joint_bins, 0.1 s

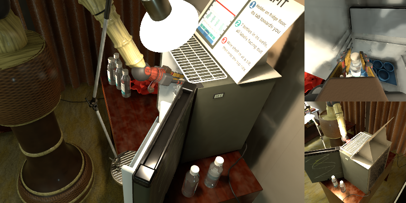R joints 51 38 51 59 -69 -42 34, 660 -494 1039, 85 -6 -52, -7 -100 0, 31. Torso joints 452. Base. Camera -50 -1130 1780, 46 56 -69, 80 -60 5

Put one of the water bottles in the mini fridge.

124 140 118 119 125 132 136 40 128 128 128 128
